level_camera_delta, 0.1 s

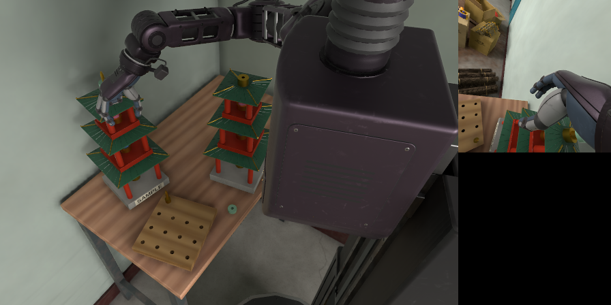R -239 521 590, 0 100 -1, -92 0 -40, 47, tips 13 9 105, 20 68 105, 5 68 105, -9 33 55, -18 33 50. Base. Camera 1703, 0 74 68, 100 0 0

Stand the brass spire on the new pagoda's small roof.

R501517502500509500495t500503500i500498500m500498500r500500500l500500500 B500500500
